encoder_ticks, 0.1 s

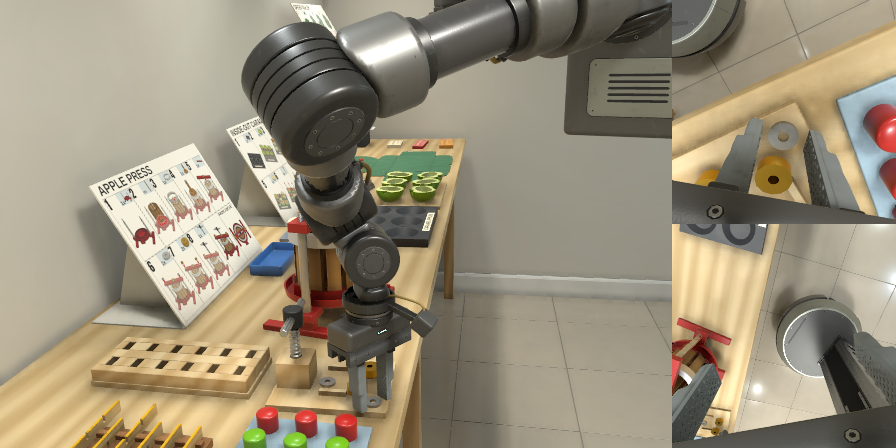R joints 136 35 -115 126 -71 32 -137, 420 -238 444, 0 0 -100, -70 -71 0, 110. L joints 71 57 -123 115 -47 -28 120, 326 379 22, 0 0 -100, 34 94 0, 35. Torso joints 815. Base. Camera -46 1069 511, 49 -82 -29, -86 -50 -5
3598,2447,742,3482,1242,2410,489,110,2861,2699,649,3360,1510,1728,3412,35,815,0,0,2048

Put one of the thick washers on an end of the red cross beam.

3598,2446,742,3481,1242,2411,489,110,2860,2697,648,3361,1509,1721,3415,0,815,0,0,2048
